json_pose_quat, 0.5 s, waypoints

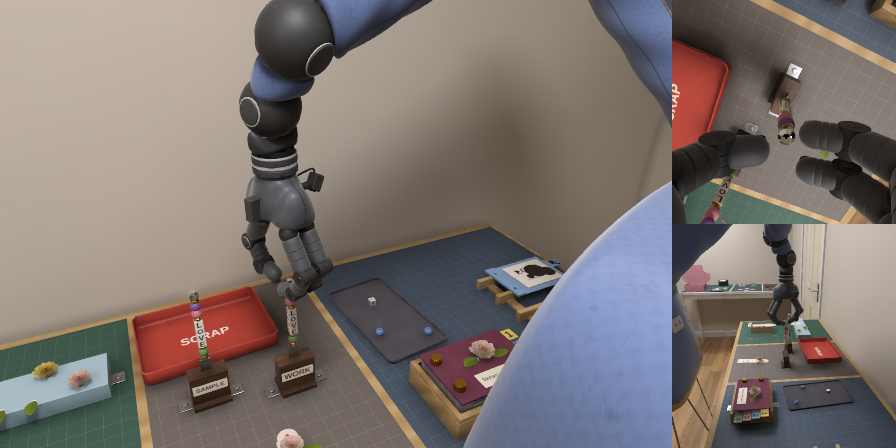R 534 118 203, -1 0 -100, -96 -29 1, 20, tips 0 -22 159, 15 20 160, -15 20 160. Camera -28 330 609, 78 -42 -46, -48 -88 -1
{"arm": {"position": [0.534, 0.118, 0.203], "rotation": [0.003, 0.804, -0.595, -0.003], "gripper": 0.020, "thumb": [0.000, -0.022, 0.159], "index": [0.015, 0.020, 0.160], "middle": [-0.015, 0.020, 0.160]}}

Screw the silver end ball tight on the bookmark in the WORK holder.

{"arm": {"position": [0.528, 0.113, 0.204], "rotation": [-0.001, 0.990, -0.142, -0.004], "index": [0.015, 0.021, 0.161], "middle": [-0.015, 0.021, 0.160]}}
